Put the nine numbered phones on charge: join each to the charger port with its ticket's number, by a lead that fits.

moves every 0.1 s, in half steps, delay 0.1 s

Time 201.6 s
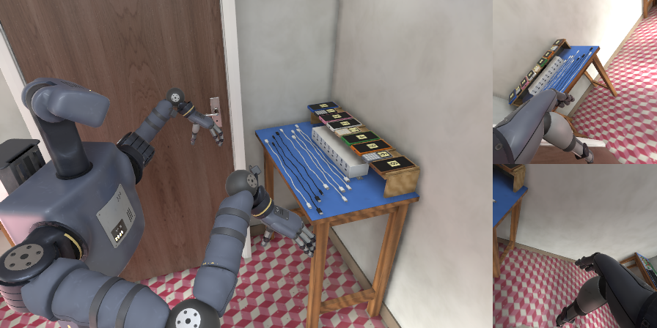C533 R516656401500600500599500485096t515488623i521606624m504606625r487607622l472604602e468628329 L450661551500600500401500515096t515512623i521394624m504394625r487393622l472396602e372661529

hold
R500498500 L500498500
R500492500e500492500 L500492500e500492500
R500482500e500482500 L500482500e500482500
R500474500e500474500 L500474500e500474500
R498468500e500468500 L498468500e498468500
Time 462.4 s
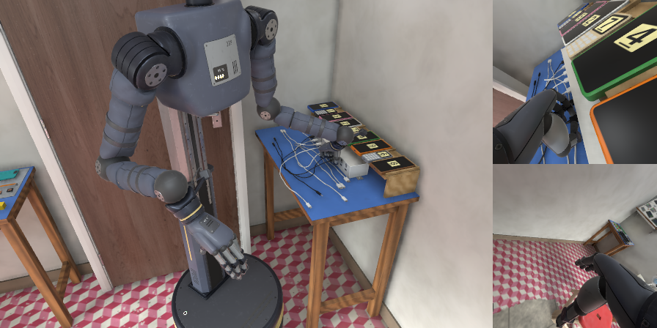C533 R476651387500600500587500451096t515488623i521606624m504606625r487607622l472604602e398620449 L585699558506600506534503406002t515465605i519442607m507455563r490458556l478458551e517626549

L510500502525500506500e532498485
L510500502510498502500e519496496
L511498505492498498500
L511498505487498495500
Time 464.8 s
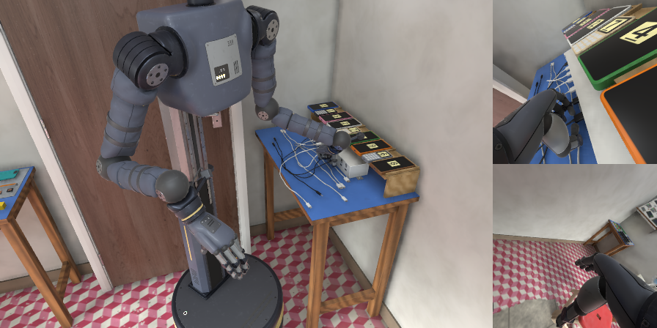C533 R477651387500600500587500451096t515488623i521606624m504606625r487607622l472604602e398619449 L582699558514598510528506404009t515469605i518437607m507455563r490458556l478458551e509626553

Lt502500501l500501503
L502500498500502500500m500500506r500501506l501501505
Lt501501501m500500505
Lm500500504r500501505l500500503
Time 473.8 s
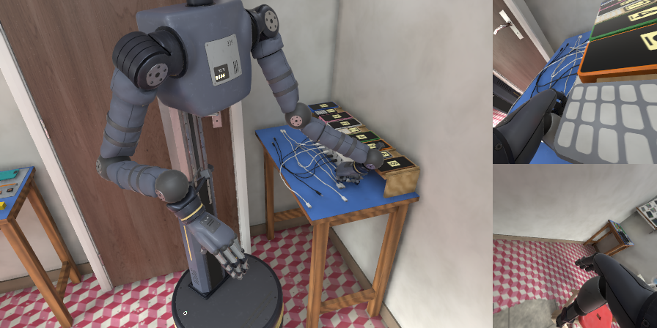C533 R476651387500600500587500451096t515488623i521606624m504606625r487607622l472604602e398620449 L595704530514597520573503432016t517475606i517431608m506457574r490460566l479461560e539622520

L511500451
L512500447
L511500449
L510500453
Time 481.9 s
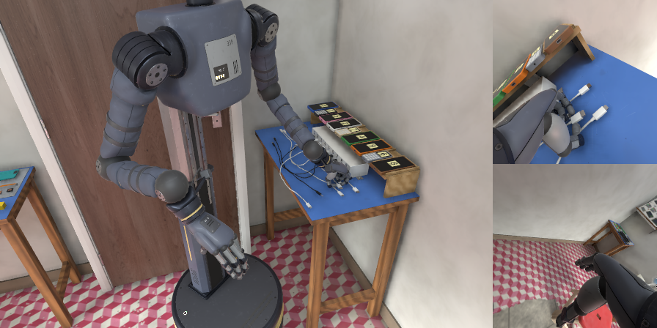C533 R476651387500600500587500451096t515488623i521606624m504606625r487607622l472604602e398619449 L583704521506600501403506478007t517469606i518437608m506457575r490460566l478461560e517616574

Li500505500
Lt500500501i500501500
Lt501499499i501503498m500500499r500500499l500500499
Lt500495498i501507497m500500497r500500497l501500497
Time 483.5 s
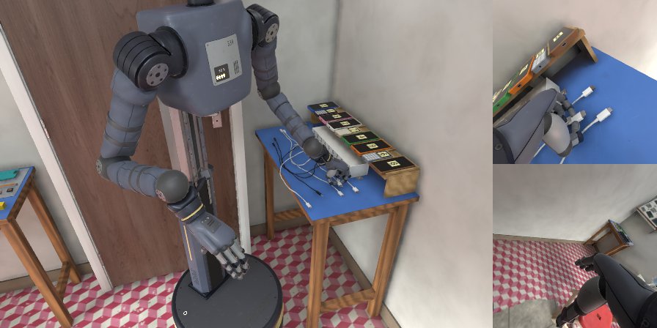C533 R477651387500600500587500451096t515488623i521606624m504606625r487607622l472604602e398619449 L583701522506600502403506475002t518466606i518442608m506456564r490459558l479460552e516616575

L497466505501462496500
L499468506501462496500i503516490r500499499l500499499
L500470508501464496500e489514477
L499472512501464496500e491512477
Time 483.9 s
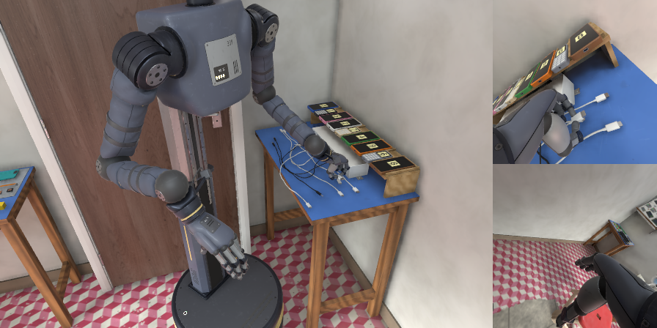C533 R476651387500600500587500451096t515488623i521606624m504606625r487607622l472604602e398620449 L583693524508600504416509447002t518465606i518442608m506455562r490458556l478458551e511620569

L496472518501464496500e489512477
L495476521501462496500e487512477
L495482523501462496500
L496486528503464497500
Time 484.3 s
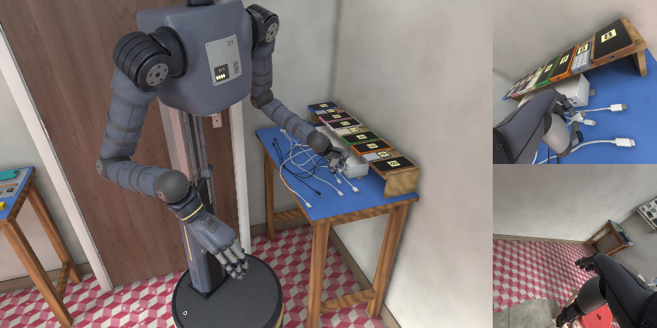C533 R476651387500600500587500451096t515488623i521606624m504606625r487607622l472604602e398620449 L582687528510599507433512427002t518465606i518442608m506455562r490458556l478458551e508622565

L497490530503464497500
L495496530500462498500
L495500532501462496500
L495502532501464496500
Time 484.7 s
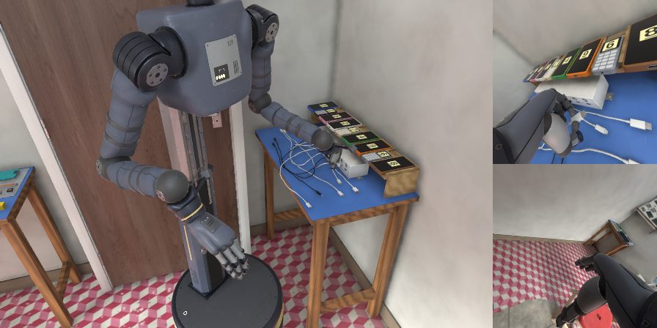C533 R477651387500600500587500451096t515488623i521606624m504606625r487607622l472604602e398620449 L581685533510599510453513413002t518465606i518442608m506455562r490458556l478458551e507624561

L495502532501464496500
L495506530501464496500e505506479
L495510530503464497500e509506477
L498516526503462497500
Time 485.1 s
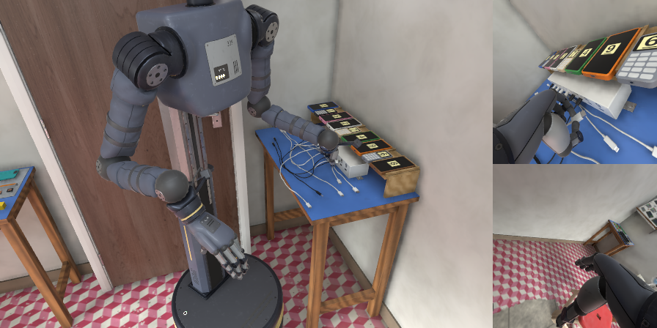C533 R476651387500600500587500451096t515488623i521606624m504606625r487607622l472604602e398620449 L580686540510599513478515404002t518465606i518442608m506455562r490458556l478458551e506625556

L499520522501462496500
L498526518501464496500
L497530514501464496500
L500532510500468498500
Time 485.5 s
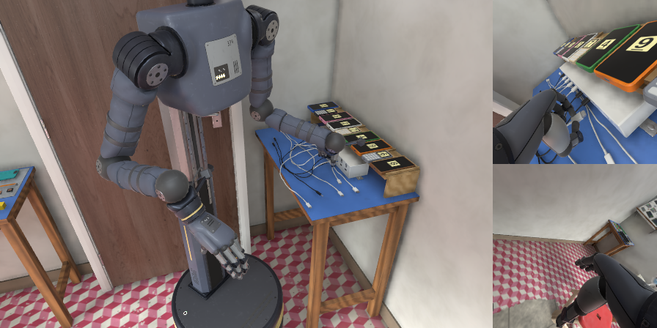C533 R477651387500600500587500451096t515488623i521606624m504606625r487607622l472604602e398619449 L580690545508598516505516401002t518465606i518442608m506455562r490458556l478458551e508627549

L502534509500476498500
L507526508500488498500
L511518506500496500500
L511510505
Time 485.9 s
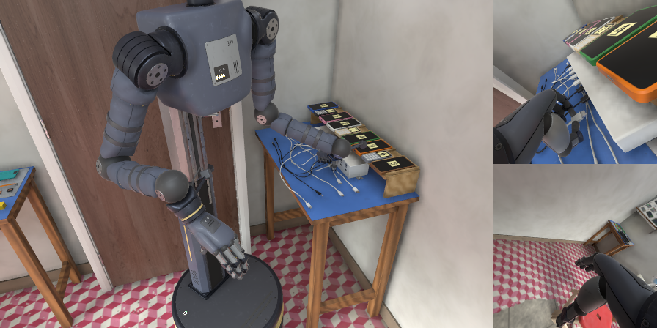C533 R477651387500600500587500451096t515488623i521606624m504606625r487607622l472604602e398619449 L580697547507598518523516404002t518465606i518442608m506455562r490458556l478458551e513628543

L507504504
hold
hold
hold
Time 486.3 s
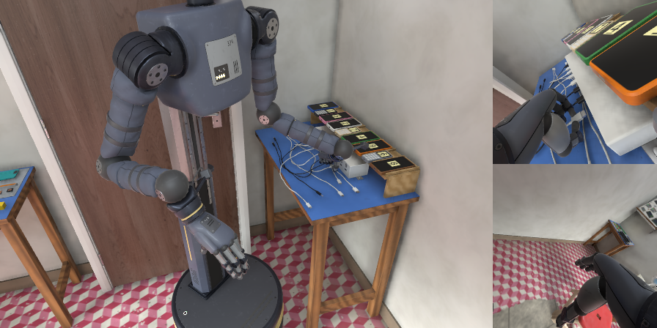C533 R477651387500600500587500451096t515488623i521606624m504606625r487607622l472604602e398619449 L582698548506598518523516404002t518465606i518442608m506455562r490458556l478458551e514628543

L508500502497502505500
L516498503496504509500
L518498504496504509500
L514500503497504505500
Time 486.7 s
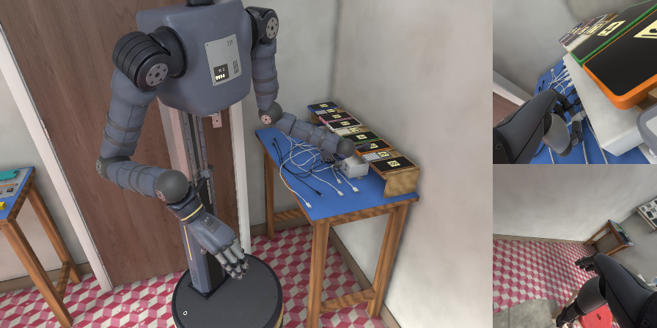C533 R477651387500600500587500451096t515488623i521606624m504606625r487607622l472604602e398619449 L584698548502599516520515403002t518465606i518442608m506455562r490458556l478458551e517628543

L510500502
L508498502500500500500
L508498502500496500500
L508500502500494500500
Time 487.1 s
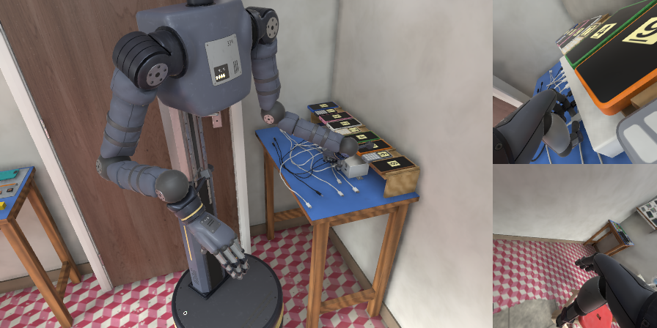C533 R476651387500600500587500451096t515488623i521606624m504606625r487607622l472604602e398619449 L586698549501599515520515403002t518466606i518442608m506455562r490458556l478458551e519627543

L508500502500492500500
L508500502500490500500
L508500502500490500500
L510500502500492500500
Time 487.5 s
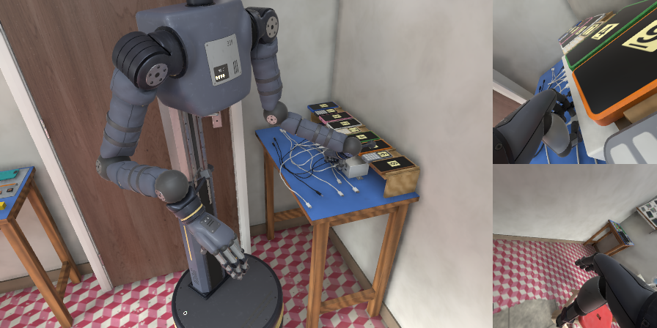C533 R476651387500600500587500451096t515488623i521606624m504606625r487607622l472604602e398619449 L587698549500599515527515405002t516465606i518442609m506455562r490458556l478458551e522627541

hold
hold
hold
hold
L502498500t503488494i503514491r500499500
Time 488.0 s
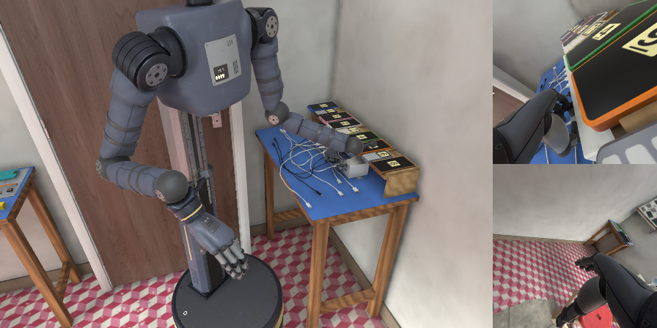C533 R476651387500600500587500451096t515488623i521606624m504606625r487607622l472604602e398619449 L587698549499599515528515405002t516465606i518442609m506455562r490458556l478458551e523627540

L500498500t501495498i501506497
L498500500t500501500i500499500r500501500
L496500499t500502500i500498500r500501500
L488504497499502496500t500503500i500497500
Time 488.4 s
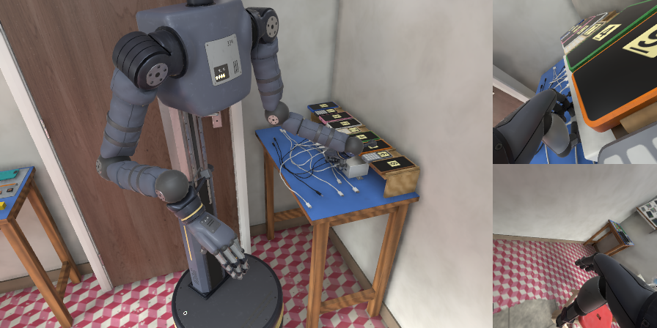C533 R477651387500600500587500451096t515488623i521606624m504606625r487607622l472604602e398619449 L587698549500599515528515405004t516466606i518440609m506455562r490458556l478458551e522627540

L479506495496504489500t500505501i500496499
L480504496495504485500i499497500e459504520
L488502497496506483500t500501500i499496500m500501502r500500502l500501501e462502522
L492500498496506481500t501499500i500498500m500501506r500501504l500501503e463500520
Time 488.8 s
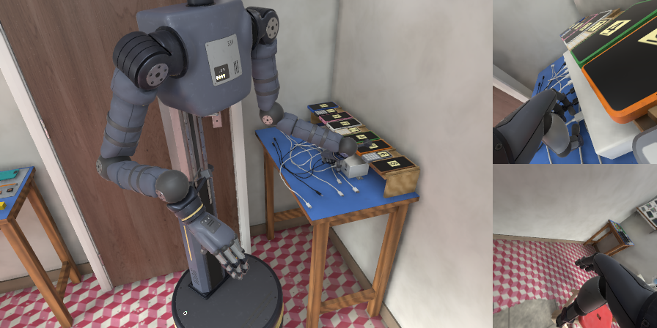C533 R476651387500600500587500451096t515488623i521606624m504606625r487607622l472604602e398620449 L584699548508599513527510404010t516471607i518436609m506455562r490458556l478458551e514628544

L494502499496506481500i500500499m500500507r500503504l501502506
L496502499497504487500m500500506r500501506l500501504
Lt501500500m500500506
L500500500r500499503l500500502
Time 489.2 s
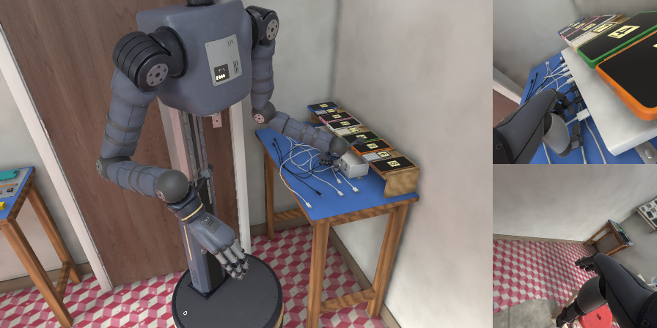C533 R476651387500600500587500451096t515488623i521606624m504606625r487607622l472604602e398620449 L583699548520598510524505403009t517470607i518436608m506456570r490460562l478460556e509628546

Lr500500502
Lm500500501r500500502
Lm500500501l501500501
Lt500495500i501505500r500500501l501501502
hold
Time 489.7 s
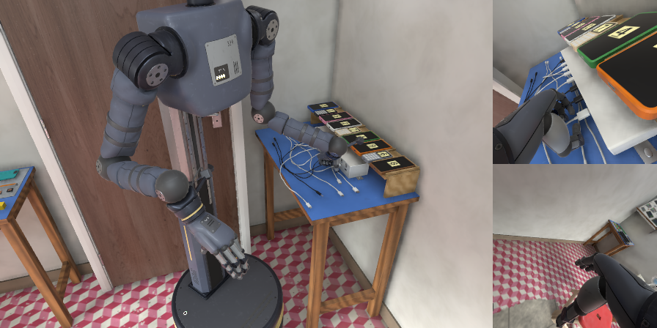C533 R477651387500600500587500451096t515488623i521606624m504606625r487607622l472604602e398620449 L583699548520598510524505403009t517470606i518436608m506457574r490460566l479460558e509628546

Li500505500
Li500505500
Lt500499500i500505500
Lt500499500i501505500
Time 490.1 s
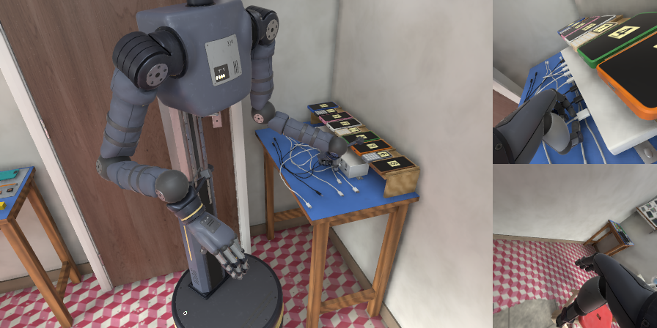C533 R477651387500600500587500451096t515488623i521606624m504606625r487607622l472604602e398620449 L583699548519598510524505403001t517465607i518442608m506456574r490460566l479461559e509628546

Lt500498500i501505500
Lt500497500i501505499
Lt500497500i500505499
Lt500496499i500505498
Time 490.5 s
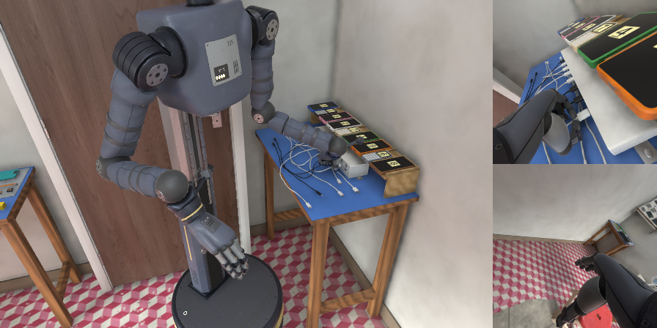C533 R476651387500600500587500451096t515488623i521606624m504606625r487607622l472604602e398620449 L583699548519598510524505403000t517463607i519448608m506456574r490460566l479461559e509628546

Lt500495499i501505498
Li500501499
Lt502488493i503511492m500500499r500500499l500500499
Lt504477483i505521482m500500497r500500497l500500497
Lt506471474i508527473
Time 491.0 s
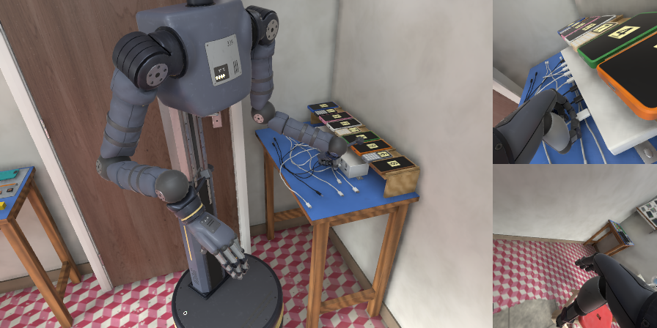C533 R476651387500600500587500451096t515488623i521606624m504606625r487607622l472604602e398620449 L583699548519598510524505403000t518459606i520451607m507456573r490460565l479461558e509628546

Li507525475m500500497r500500497l501499497
Li507525475m500500497r500500497l501499498
Lt506473476m500500497r500500497l501499498
L502500500m500500497r500500497l500500498
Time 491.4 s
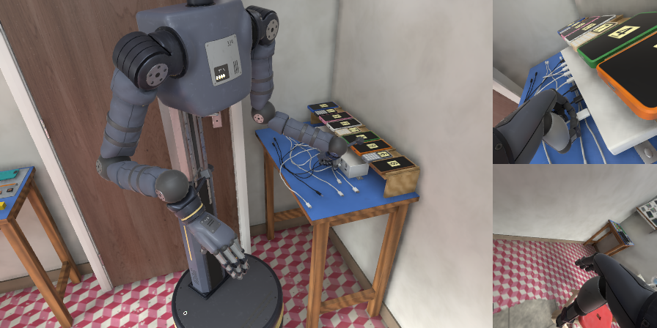C533 R477651387500600500587500451096t515488623i521606624m504606625r487607622l472604602e398620449 L583699548519598510524505403000t517458605i520450607m507456569r490460561l479460555e509628546

Lm500500497r500500497l500500498
L504500501500498500500t506473476m500500497l500500498
L506500501500496500500t506474478i507525476m500500497r500499498l500499498
L510498502500492500500t505477482i506523480m500500497r500499498
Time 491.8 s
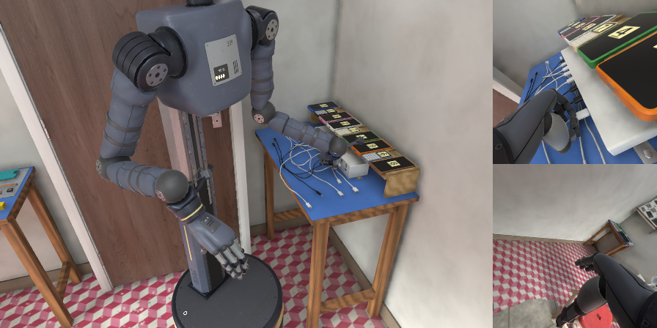C533 R476651387500600500587500451096t515488623i521606624m504606625r487607622l472604602e398620449 L584699548519598510526505403000t516457605i520450607m507456565r491460558l479460552e510628545

L512498501500492500500t506476481i506524479m500499498l500499499
L515500499500492500500t507474478i507525476m500499498r499499499l500499499
L516500502500492500500t507473476i507526474
L518500502500494500500r499498499
